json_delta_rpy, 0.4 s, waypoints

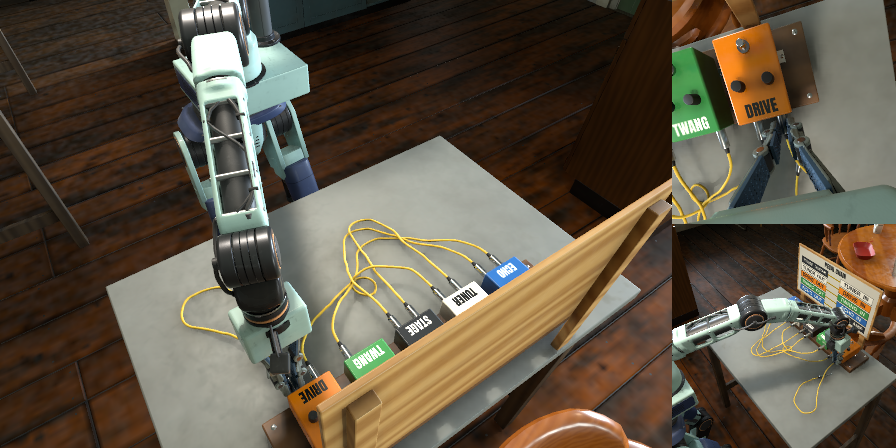R 706 -250 58, 16 0 -99, -2 -100 0, 12. Base. Camera 1003 -338 769, -56 35 -75, 55 83 -2

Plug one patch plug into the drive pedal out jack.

{"arm": {"position": {"x": 1.9, "y": 0.1, "z": 1.1}, "rotation": {"roll": 0.0, "pitch": -0.7, "yaw": 0.1}, "grip": 0.18}, "base": {"forward": -0.2, "left": 0.0, "turn_left": 0.0}}
